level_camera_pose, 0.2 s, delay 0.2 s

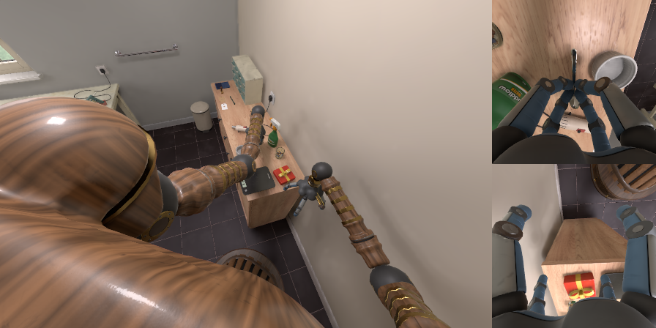R 324 880 372, 0 100 0, -85 0 52, 195, tips 0 -110 179, 109 0 179, 0 109 179, -109 0 179. L 55 893 793, -5 100 5, -56 2 -83, 10, tips 0 15 179, 15 0 179, 1 -15 179, -14 1 178. Camera 967, 0 82 57, 100 0 0
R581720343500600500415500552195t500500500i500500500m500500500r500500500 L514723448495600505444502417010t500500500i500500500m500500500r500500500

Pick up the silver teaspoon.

L508721447489599499418490443000t500496498i495501497m499504498r504499498
